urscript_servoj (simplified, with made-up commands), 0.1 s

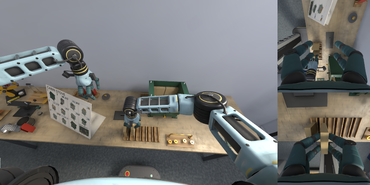R joints 71 5 -104 86 -109 74 -5, 381 61 171, 1 1 -100, 2 -100 -1, 14, tips 19 -13 130, 19 17 131, -19 16 131, -19 -14 130. L joints 106 62 -104 109 -83 88 45, 454 270 386, 0 0 -100, 100 0 0, 55, tips 18 36 131, 19 -35 131, -19 -36 131, -19 36 131. Torso joints 851. Base. Camera 131 8 786, 64 4 -77, 6 -100 0
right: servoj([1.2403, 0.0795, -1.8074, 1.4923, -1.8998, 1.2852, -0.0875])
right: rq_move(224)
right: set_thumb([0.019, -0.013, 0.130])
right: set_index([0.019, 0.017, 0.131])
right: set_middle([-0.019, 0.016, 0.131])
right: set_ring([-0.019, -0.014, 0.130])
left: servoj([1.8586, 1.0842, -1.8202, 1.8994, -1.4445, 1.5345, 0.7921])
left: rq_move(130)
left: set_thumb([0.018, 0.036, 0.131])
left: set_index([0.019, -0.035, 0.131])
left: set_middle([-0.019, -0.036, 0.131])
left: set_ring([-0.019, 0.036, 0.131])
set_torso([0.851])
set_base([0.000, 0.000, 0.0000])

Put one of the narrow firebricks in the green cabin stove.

right: servoj([1.3325, 0.2552, -1.7396, 1.6950, -1.8349, 1.3333, -0.1015])
right: rq_move(255)
right: set_thumb([0.019, 0.005, 0.121])
right: set_index([0.019, -0.012, 0.116])
right: set_middle([-0.019, -0.011, 0.117])
right: set_ring([-0.019, 0.012, 0.116])
left: servoj([1.8590, 1.0831, -1.8201, 1.9005, -1.4447, 1.5349, 0.7942])
left: rq_move(131)
left: set_thumb([0.018, 0.035, 0.131])
set_base([0.000, 0.000, 0.0001])
